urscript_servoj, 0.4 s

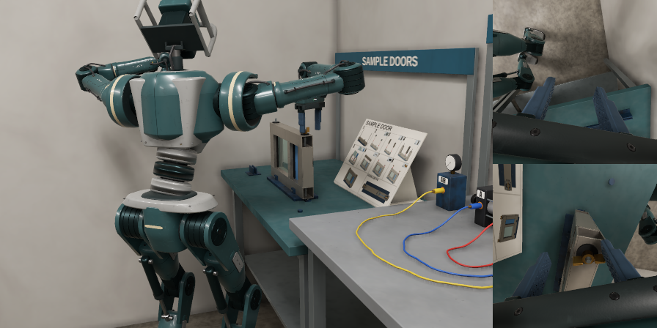R joints 116 67 -107 112 -78 93 -20, 408 -312 275, 0 0 -100, -90 44 0, 70. L joints 121 65 -100 120 -69 100 -24, 361 270 332, 0 0 -100, 98 18 0, 54. Torso joints 395. Base. Camera -1251 -831 546, 88 42 -22, 42 -91 -4
servoj([2.0211, 1.1629, -1.8672, 1.9535, -1.3641, 1.6179, -0.3435]) # right
rq_move(93) # right
servoj([2.1202, 1.1348, -1.7485, 2.0969, -1.2113, 1.7375, -0.4191]) # left
rq_move(131) # left
set_torso([0.395])
set_base([0.000, 0.000, 0.0000])

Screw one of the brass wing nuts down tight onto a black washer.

servoj([2.0251, 1.1472, -1.8686, 2.0013, -1.3554, 1.6041, -0.2069]) # right
servoj([2.1215, 1.1342, -1.7476, 2.0968, -1.2102, 1.7384, -0.4184]) # left
set_base([0.000, 0.000, -0.0003])
